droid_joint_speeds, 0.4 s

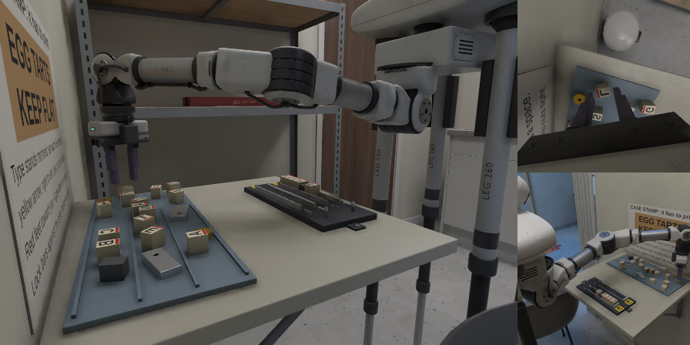R joints -10 101 94 56 79 93 17, 870 -210 58, 0 -1 -100, -89 -45 0, 35. Torso joints 588. Base. Camera 913 515 194, -45 -87 -20, -88 47 -2

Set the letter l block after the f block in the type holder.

[0.01, -0.01, 0.00, -0.02, 0.00, 0.00, 0.01, 0.68, 0.000, 0.000, 0.000, 0.000]
